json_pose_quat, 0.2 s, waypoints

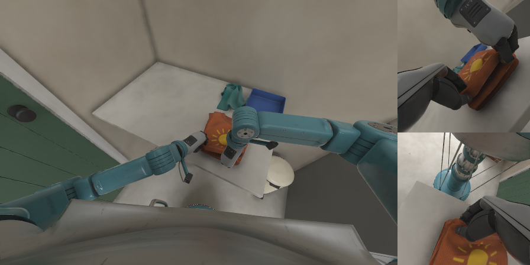R 347 -121 907, 40 -36 -84, -63 55 -54, 4, tips 16 40 123, 21 58 125, 4 58 125. L 388 13 907, 31 -22 -93, -76 54 -37, 4, tips 15 -39 123, 20 -58 125, 5 -59 126. Base. Head 5 56. Camera 122 6 1403, 56 4 -83, 8 -100 0
{"right": {"position": [0.347, -0.121, 0.907], "rotation": [0.114, -0.396, 0.874, -0.256], "gripper": 0.004, "thumb": [0.016, 0.040, 0.123], "index": [0.021, 0.058, 0.125], "middle": [0.004, 0.058, 0.125]}, "left": {"position": [0.388, 0.013, 0.907], "rotation": [0.089, -0.451, 0.872, -0.169], "gripper": 0.004, "thumb": [0.015, -0.039, 0.123], "index": [0.020, -0.058, 0.125], "middle": [0.005, -0.059, 0.126]}, "base": [0.000, 0.000, 0.000], "head": [0.080, 0.980]}

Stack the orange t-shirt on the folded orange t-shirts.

{"right": {"position": [0.346, -0.120, 0.907], "gripper": 0.020, "thumb": [0.015, 0.027, 0.124], "index": [0.021, 0.066, 0.125], "middle": [0.004, 0.066, 0.125]}, "left": {"position": [0.387, 0.014, 0.908], "gripper": 0.019, "thumb": [0.015, -0.027, 0.125], "index": [0.021, -0.065, 0.125], "middle": [0.004, -0.066, 0.126]}, "head": [0.079, 0.980]}
